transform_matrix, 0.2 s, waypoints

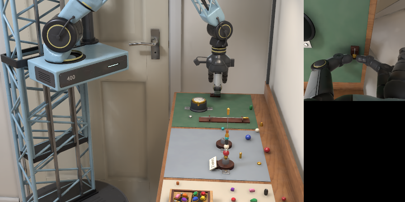R 435 496 16, 0 0 -100, -62 78 0, 8, tips 0 -17 158, 30 125 157, 0 14 160, -30 123 158. Camera 1590 -971 765, -67 63 -39, 69 72 -2
matrix: -0.784 -0.621 0.004 0.435 -0.621 0.784 -0.003 0.496 -0.002 -0.005 -1.000 0.016; gripper: 0.008; thumb: 0.000 -0.017 0.158; index: 0.030 0.125 0.157; middle: 0.000 0.014 0.160; ring: -0.030 0.123 0.158

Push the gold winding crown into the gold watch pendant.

matrix: -0.784 -0.621 0.004 0.435 -0.621 0.784 -0.002 0.497 -0.002 -0.005 -1.000 0.017; gripper: 0.000; thumb: 0.000 -0.012 0.158; index: 0.030 0.124 0.156; middle: 0.000 0.009 0.160; ring: -0.030 0.126 0.156
